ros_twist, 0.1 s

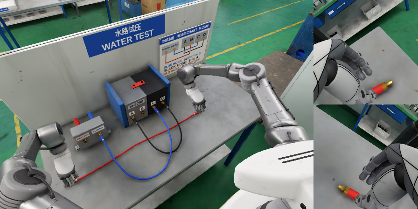R 596 -344 60, -1 -7 -100, -100 1 1, 29, tips 15 28 134, 26 73 136, 7 73 135, -11 43 72. L 596 414 61, 0 7 -100, 100 -1 0, 29, tips 15 -28 134, 26 -73 135, 7 -73 135, -11 -44 72. Base. Camera 126 238 876, 57 -36 -74, -54 -84 -1

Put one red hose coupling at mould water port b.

right_twist: {linear: {x: 0.004, y: -0.010, z: -0.100}, angular: {x: 0.00, y: 0.00, z: 0.00}}
right_gripper: {position: 0.029}
right_thumb: {thumb_x: 0.000, thumb_y: 0.000, thumb_z: 0.000}
right_index: {index_x: 0.000, index_y: 0.000, index_z: 0.000}
right_middle: {middle_x: 0.000, middle_y: 0.000, middle_z: 0.000}
right_ring: {ring_x: 0.000, ring_y: 0.000, ring_z: 0.000}
left_twist: {linear: {x: -0.008, y: 0.003, z: -0.113}, angular: {x: 0.00, y: 0.00, z: 0.00}}
left_gripper: {position: 0.029}
left_thumb: {thumb_x: 0.000, thumb_y: 0.000, thumb_z: 0.000}
left_index: {index_x: 0.000, index_y: 0.000, index_z: 0.000}
left_middle: {middle_x: 0.000, middle_y: 0.000, middle_z: 0.000}
left_ring: {ring_x: 0.000, ring_y: 0.000, ring_z: 0.000}
cmd_vel: {linear: {x: 0.000, y: 0.000}, angular: {z: 0.00}}
